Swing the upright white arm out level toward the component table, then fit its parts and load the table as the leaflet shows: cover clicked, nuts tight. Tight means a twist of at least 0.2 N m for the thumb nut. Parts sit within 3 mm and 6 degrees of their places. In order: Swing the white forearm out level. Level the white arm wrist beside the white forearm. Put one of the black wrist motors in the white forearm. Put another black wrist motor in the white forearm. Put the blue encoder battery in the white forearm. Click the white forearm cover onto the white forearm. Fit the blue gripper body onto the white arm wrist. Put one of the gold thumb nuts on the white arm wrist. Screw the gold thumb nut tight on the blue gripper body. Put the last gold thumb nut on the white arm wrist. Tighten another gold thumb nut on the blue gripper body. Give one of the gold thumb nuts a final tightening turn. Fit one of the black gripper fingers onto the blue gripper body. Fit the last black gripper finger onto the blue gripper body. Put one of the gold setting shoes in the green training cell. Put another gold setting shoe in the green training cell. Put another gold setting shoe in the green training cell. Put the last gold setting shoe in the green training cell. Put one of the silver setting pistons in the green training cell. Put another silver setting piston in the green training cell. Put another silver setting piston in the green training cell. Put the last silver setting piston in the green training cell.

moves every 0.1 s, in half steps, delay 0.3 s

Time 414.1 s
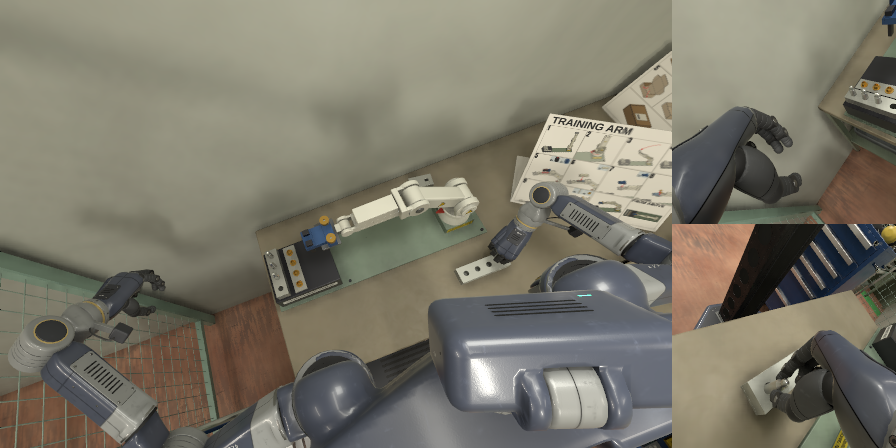C566 R596753322500600500436500424003t515532624i516557626m506544570r490540562l479540556e652678287 L373678282500600500491500400034t515478624i524429625m506429625r490460566l479461560e415660206

R501490498m500500497r500501497l500500498
R501480498
R499464497m500500497l500501498e505480502
R493450497e507474505
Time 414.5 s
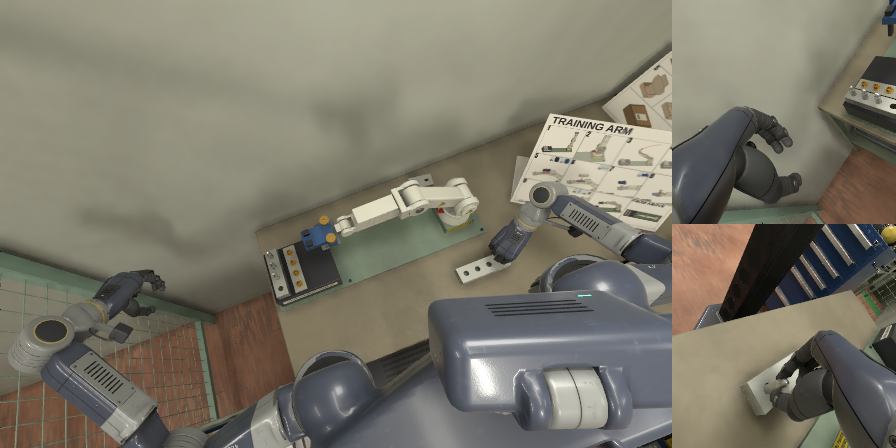C566 R596753322500600500436500423003t515532624i516557626m506544567r490540559l479540554e652678287 L373678282500600500491500400034t515478624i524429625m506429625r490460566l479461560e415660206

R472446494m500501498r499501499e503478512
R449450493e498486523
R422458489r500501499l500501499e489502539
R405462487499502502500e481508553
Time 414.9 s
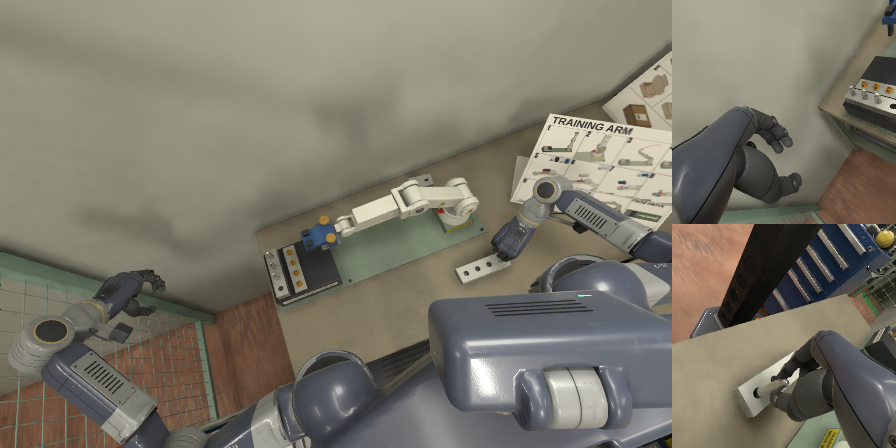C566 R594744322500600500436500424003t515532624i516557626m506544564r490541557l479541552e653674287 L373678282500600500491500400034t515478624i524429625m506429625r490460566l479461560e415660206

R398464483e477508562
R398464483502502501500t502512497i502489496m500500499r499502499e469506570
R398464483502502501500e460508576
R399466482501504503500e453506577
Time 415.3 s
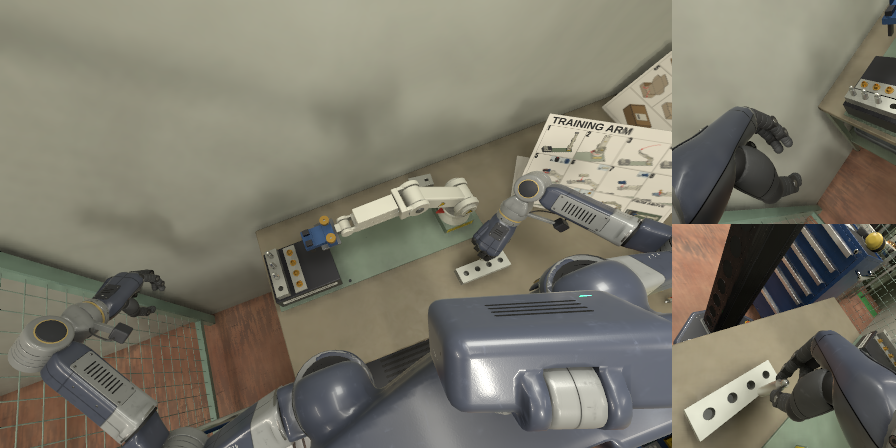C566 R574734319500600500435500424004t515532624i516557626m506545563r490542556l478542551e650673299 L373678282500600500491500400034t515478624i524429625m506429625r490460566l479461560e415660206

R398470479e446506579
R397472476501506503500e435506578
R397476472501506503500e425506576
R397478470501506503500e417502573
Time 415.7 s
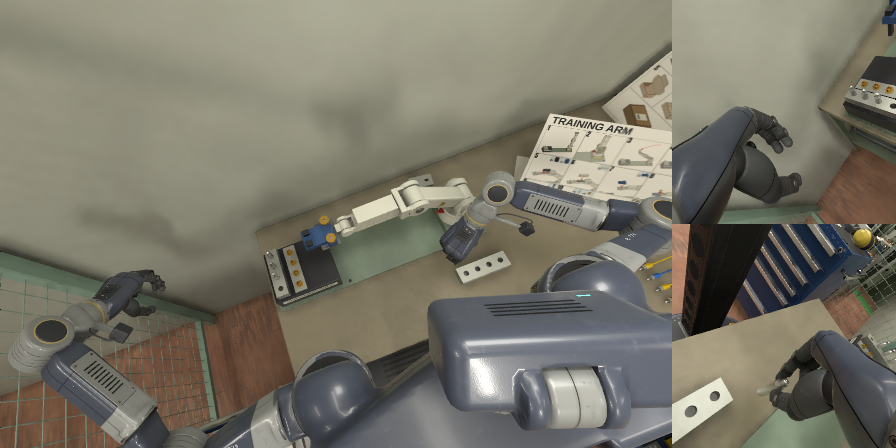C566 R554728316500600501434501425004t515532624i517557626m506545563r490543556l478542551e642674311 L373678282500600500491500400034t515478624i524429625m506429625r490460566l479461560e415660206

R397478470501506503500e408498569
R397480470501506503500e400494563
R398482474501508503500e393492553
R396484478501508503500e391490544
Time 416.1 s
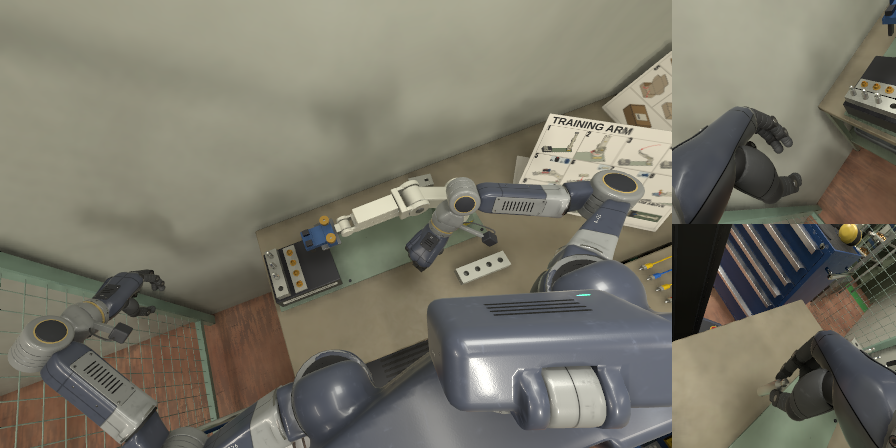C566 R528722309499600501431500428004t515532624i517557626m506545563r490543556l478542551e620674332 L373678282500600500491500400034t515478624i524429625m506429625r490460566l479461560e415660206

R394488484501508503500e389490534
R394492488502508501500e387490524
R394492488500506500500e389490514
R393492490499506502500e391488504
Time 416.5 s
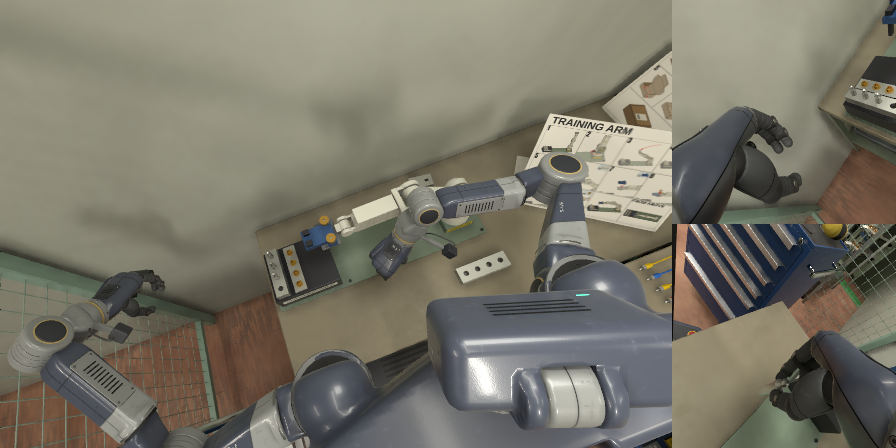C566 R507719304499600501428500431004t515532624i517557626m506545563r490543556l478542551e603673341 L373678282500600500491500400034t515478624i524429625m506429625r490460566l479461560e415660206

R393492490501508503500e395488495
R393492490501508503500e395488486
R393492490502508501500
R392494492502508501500
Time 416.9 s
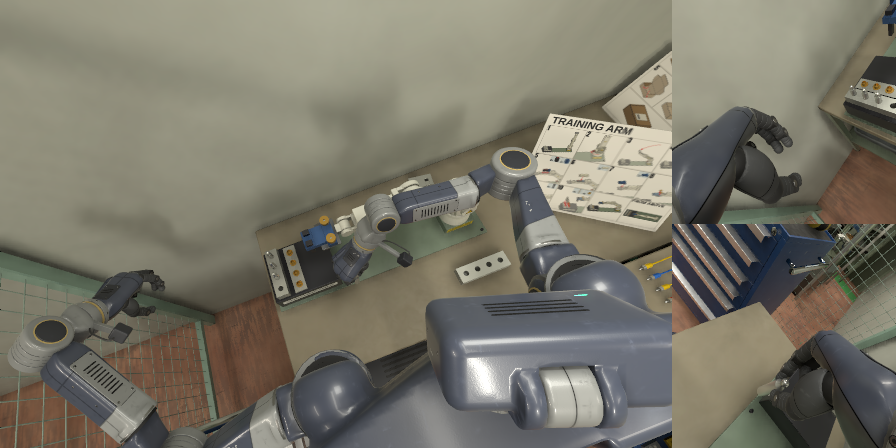C566 R480717300500600501424500435004t515532624i517557626m506545563r490543556l478542551e572670344 L373678282500600500491500400034t515478624i524429625m506429625r490460566l479461560e415660206

R392498496501506503500e405494462
R393504501501506503500e408494455
R395512506502506501500e409500444
R397518509500506500500e409502434
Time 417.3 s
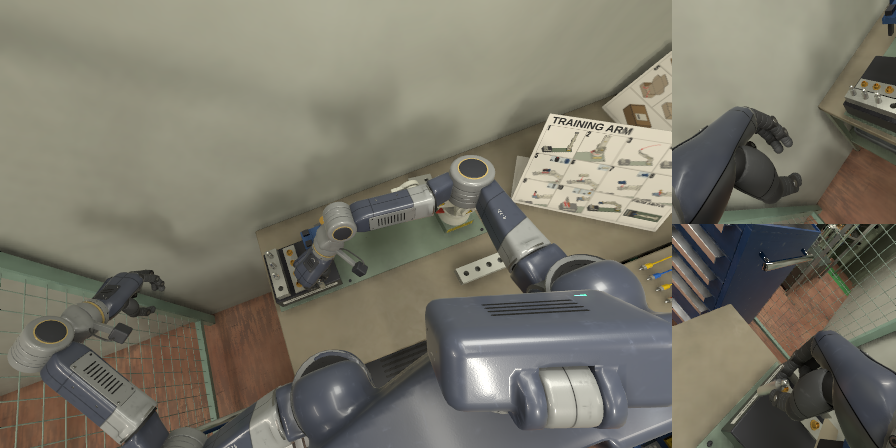C566 R459716298500600500421500439004t515532624i517557626m506545563r490543556l478542551e555668340 L373678282500600500491500400034t515478624i524429625m506429625r490460566l479461560e415660206

R414524512e421504432
R434530510e436504437
R465530509502502501500e462506457
R488520508e482508477
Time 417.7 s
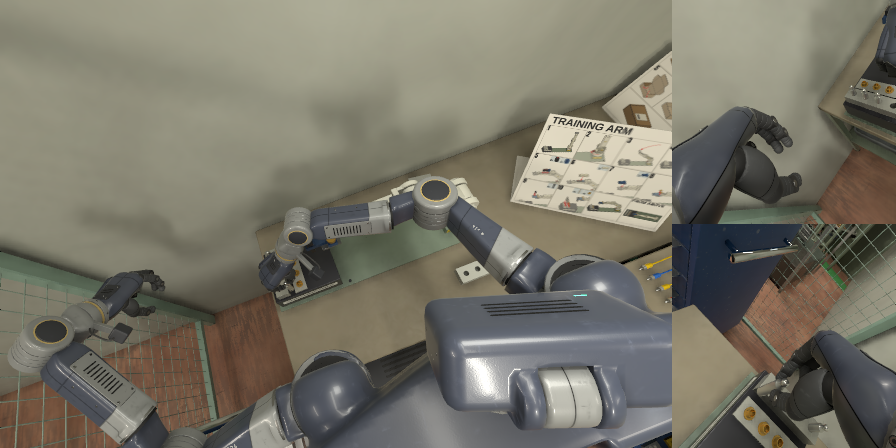C566 R434720298501600499419500442004t515532624i517557626m506545563r490543556l478542551e531668324 L373678282500600500491500400034t515478624i524429625m506429625r490460566l479461560e415660206

R499510506
hold
hold
hold
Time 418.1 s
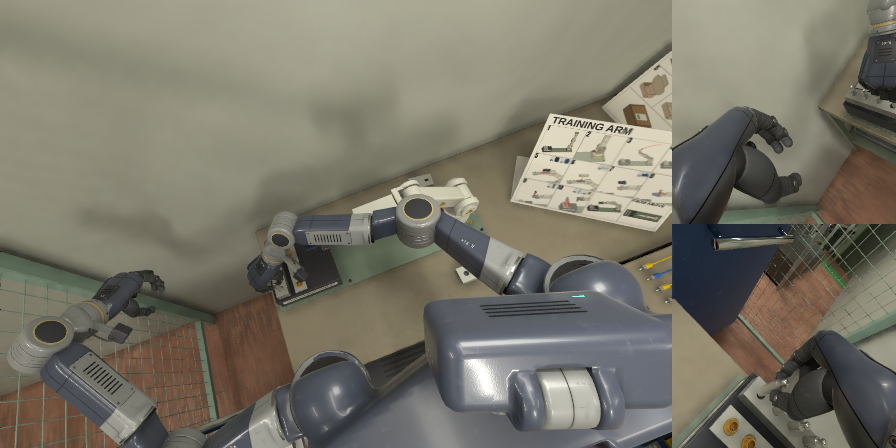C566 R429725299501600500418500442004t515532624i517557626m506545563r490543556l478542551e525669318 L373678282500600500491500400034t515478624i524429625m506429625r490460566l479461560e415660206

hold
hold
Rt503512496i501489496
R507496499
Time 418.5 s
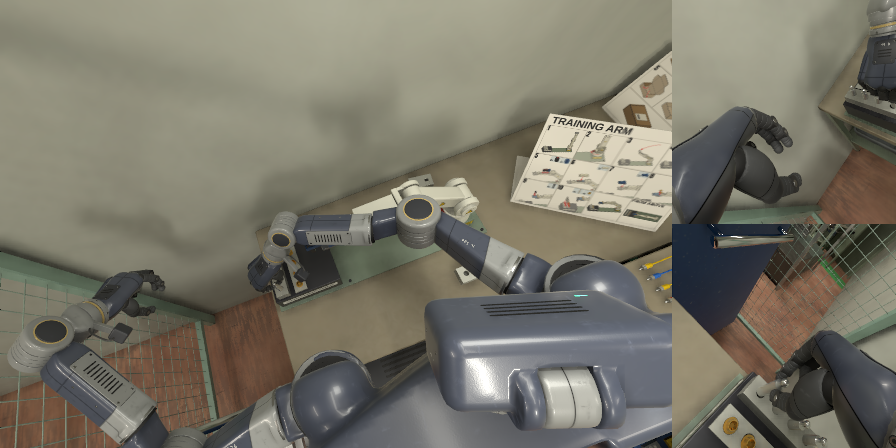C566 R429725299501600500418500442004t515532624i517557626m506545563r490543556l478542551e525669318 L373678282500600500491500400034t515478624i524429625m506429625r490460566l479461560e415660206

hold
hold
Rt500511497
hold
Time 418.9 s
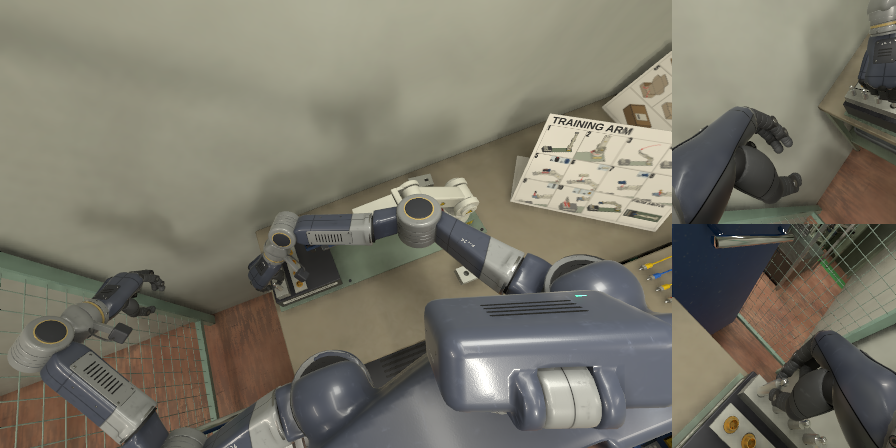C566 R429725299500600500418500442004t517533624i516557626m506545563r490543556l478542551e526669318 L373678282500600500491500400034t515478624i524429625m506429625r490460566l479461560e415660206

R501498498499500502500
R499500502498500504500
R499504502
R502506501
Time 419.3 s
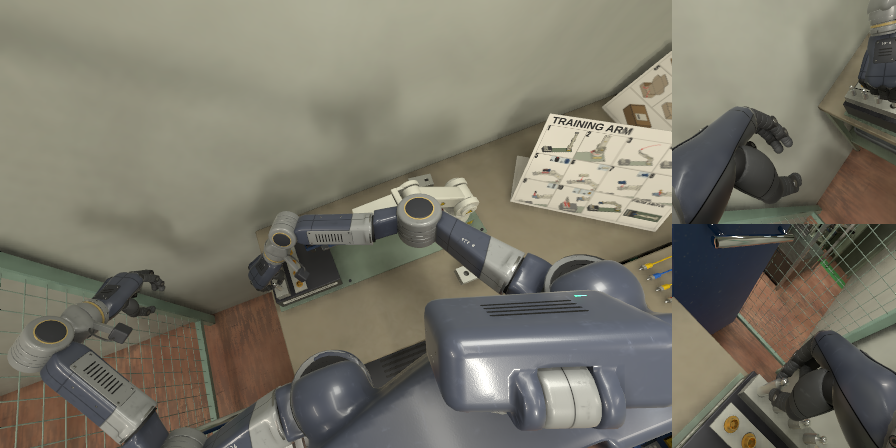C566 R429725299500600500418500442004t517533624i516557626m506545563r490543556l478542551e526669318 L373678282500600500491500400034t515478624i524429625m506429625r490460566l479461560e415660206

R503506499
R503508499
R503508499
R503508499
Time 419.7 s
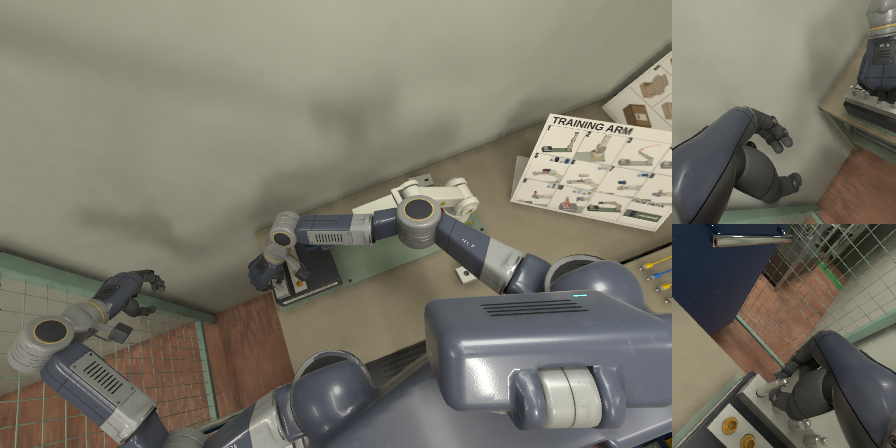C566 R428727300499600499418499442004t516533624i516557626m506545563r490543556l478542551e526670318 L373678282500600500491500400034t515478624i524429625m506429625r490460566l479461560e415660206

R503510499
R503510497
R505508498
R504508500t499511497i502488496
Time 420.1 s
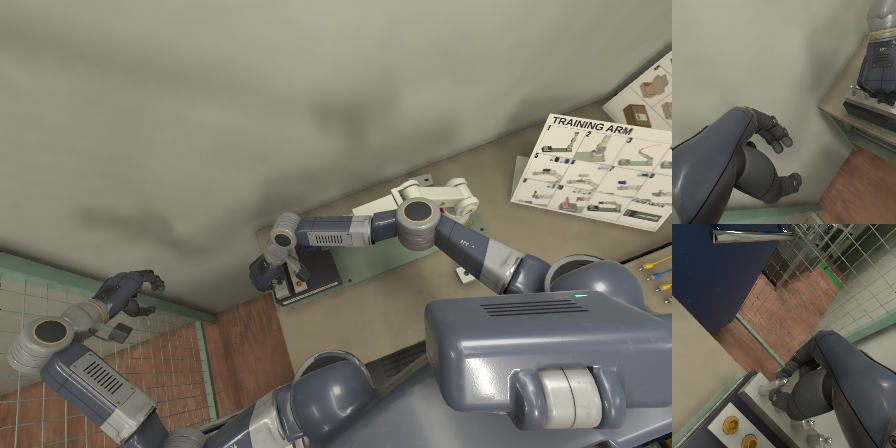C566 R428729300499600499418499442004t516533624i516557626m506545563r490543556l478542551e526671317 L373678282500600500491500400034t515478624i524429625m506429625r490460566l479461560e415660206

R503508499
R503508497
R503508497
R503508499
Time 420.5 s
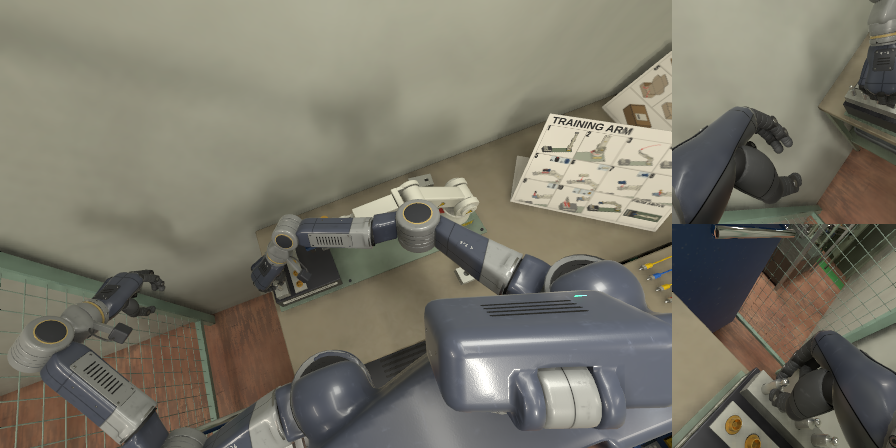C566 R428732300499600499418499442004t515533624i516557626m506545563r490543556l478542551e525673316 L373678282500600500491500400034t515478624i524429625m506429625r490460566l479461560e415660206

R503506499
hold
hold
Rt500506498i501494498
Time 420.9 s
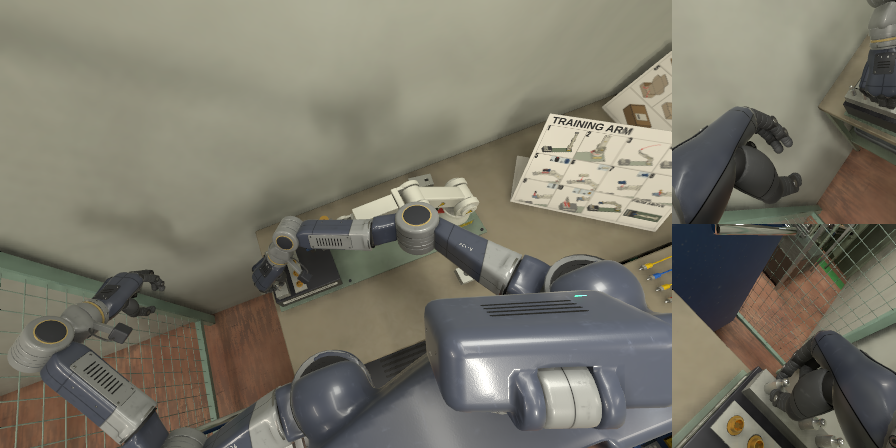C566 R428733300499600499418499442004t515533624i516557626m506545563r490543556l478542551e525674316 L373678282500600500491500400034t515478624i524429625m506429625r490460566l479461560e415660206

Rt500499500i500499500
Rt500498500i500501500
Rt500498500i500503500
Rt500497500i499504500
Rt500495500i499509500m500500502r500499502l500499501
Rt500497500i499507499m500497504r501496503l501497503
Rt500499500i500504499m500499505r500499505l501498505
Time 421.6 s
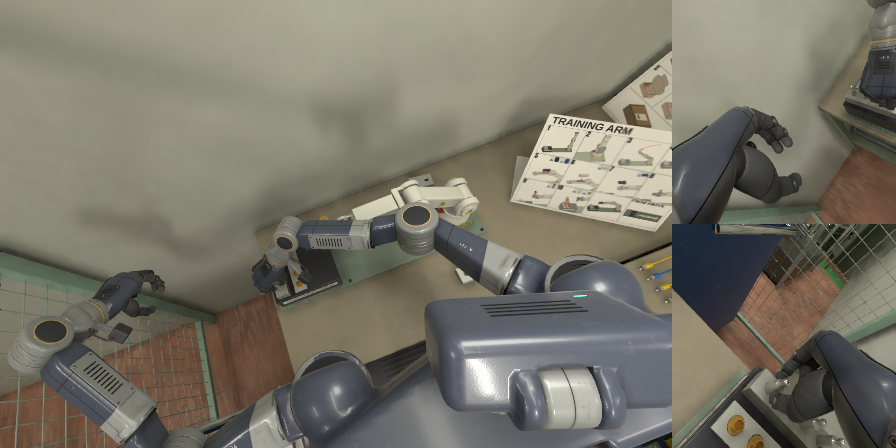C566 R428734300499600499418499442008t515530624i516559626m506545563r490543556l478542551e525674316 L373678282500600500491500400034t515478624i524429625m506429625r490460566l479461560e415660206

Rt500501500m500499508r500499504
Rr500501505l500500502
R503494497m500500505l500500502
R505486498r500500502
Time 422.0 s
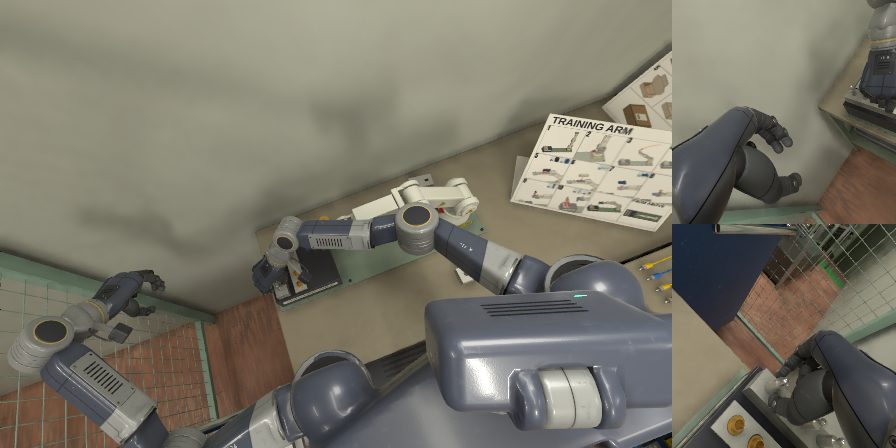C566 R428734300499600499418499442014t515526624i515567625m506543567r490541560l479539555e525674316 L373678282500600500491500400034t515478624i524429625m506429625r490460566l479461560e415660206

R505472498t500491500i500509500r500500502l500500502
R508458492t500490500i500510500m500500501
R513446481r500500502l501500502
R522442466r500499501e515468526
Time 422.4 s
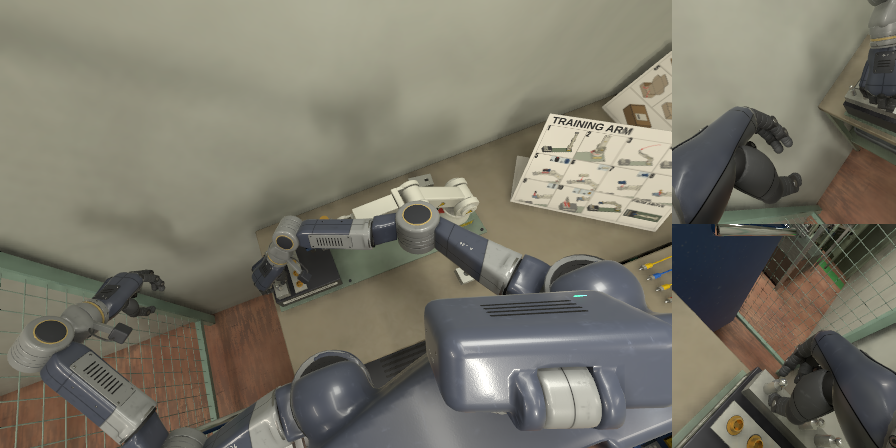C566 R428731300499600499418499442016t515525624i515569625m507543573r490541564l478539558e526673317 L373678282500600500491500400034t515478624i524429625m506429625r490460566l479461560e415660206

R529442449
R527440438501500498500
R524440430
R521440428
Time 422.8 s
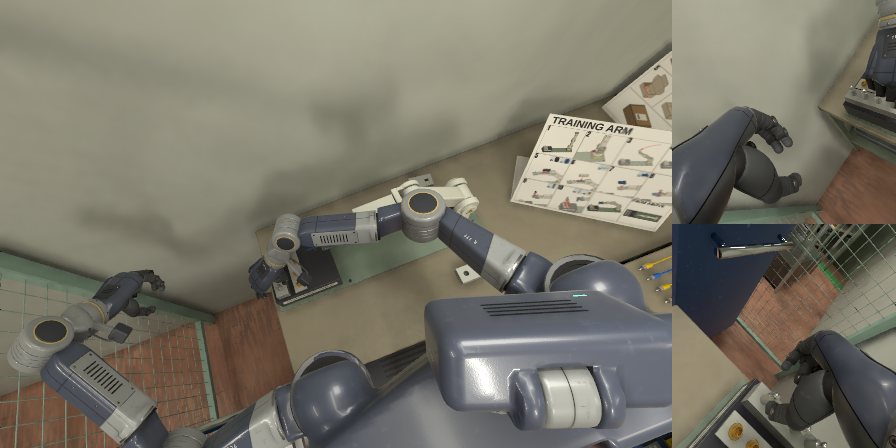C566 R432719293499600499418499443028t515517624i515577625m507543574r490540566l479539560e529667323 L373678282500600500491500400034t515478624i524429625m506429625r490460566l479461560e415660206

R522442431e491464496
R522442435e493460497
R520452445
R515468461
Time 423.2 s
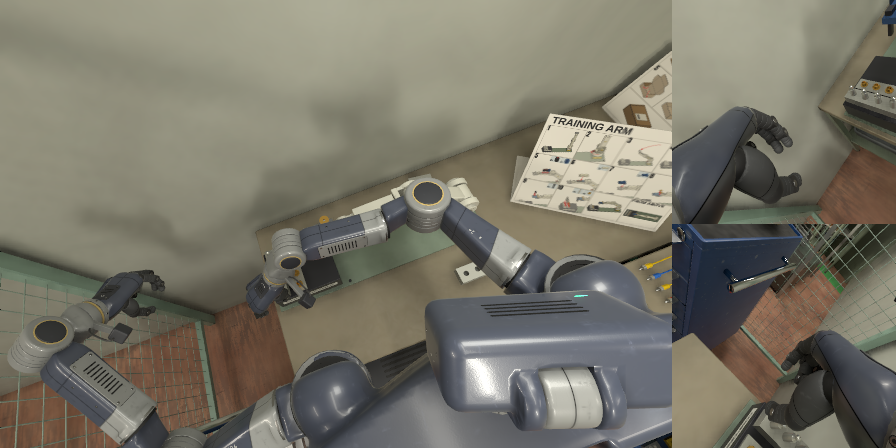C566 R436708280500600500418500443028t515517624i515577625m507543574r490540566l479539560e529662324 L373678282500600500491500400034t515478624i524429625m506429625r490460566l479461560e415660206

R508478477
R507492490
hold
hold
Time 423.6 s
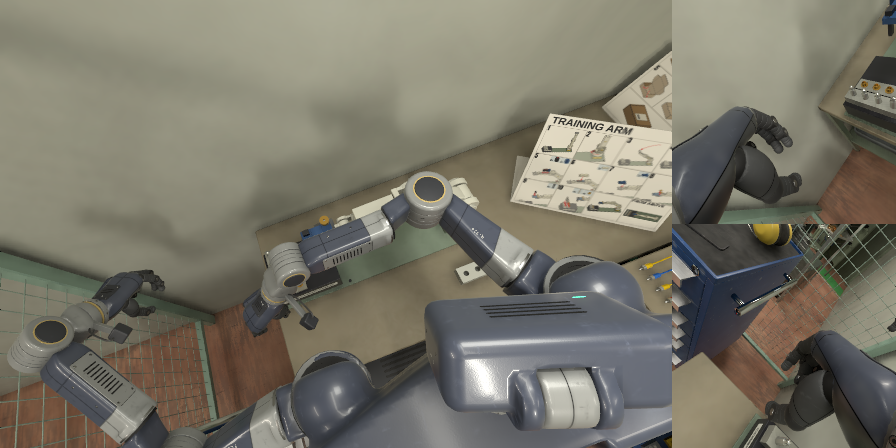C566 R439699269500600500418500443028t515517624i515577625m507543574r490540566l479539560e528655323 L373678282500600500491500400034t515478624i524429625m506429625r490460566l479461560e415660206

hold
hold
hold
hold
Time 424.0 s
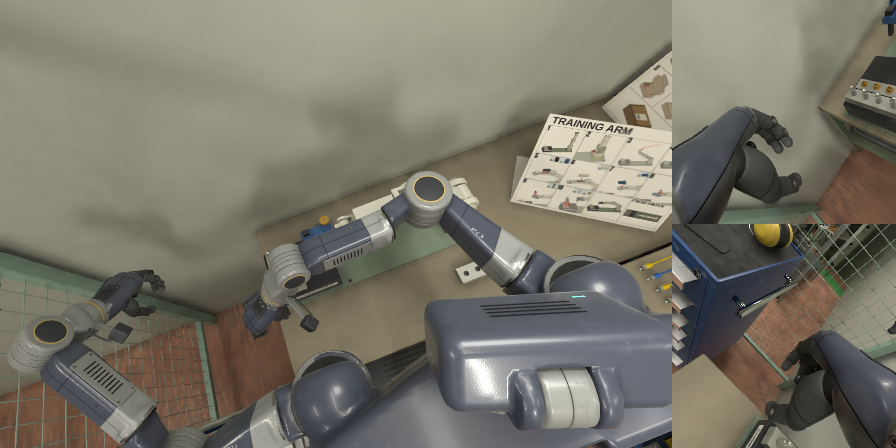C566 R440699269500600500418500442028t515517624i515577625m507543574r490540566l479539560e528654323 L373678282500600500491500400034t515478624i524429625m506429625r490460566l479461560e415660206

hold
hold
hold
hold
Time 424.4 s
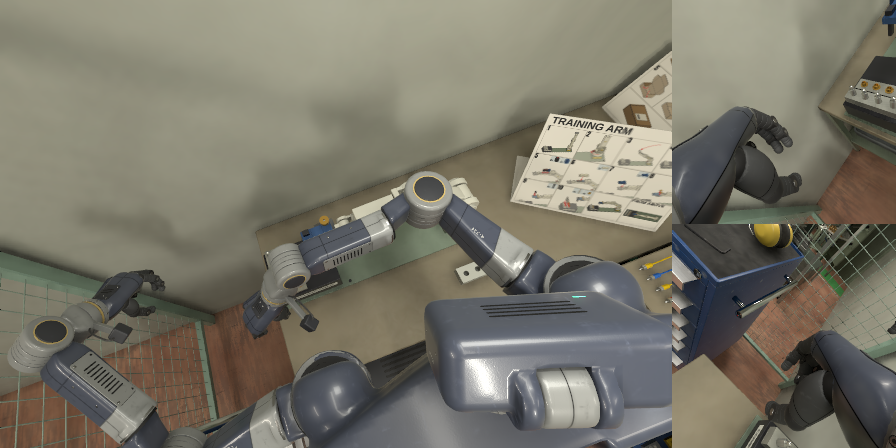C566 R440699269500600500418500442028t515517624i515577625m507543574r490540566l479539560e528655323 L373678282500600500491500400034t515478624i524429625m506429625r490460566l479461560e415660206

done
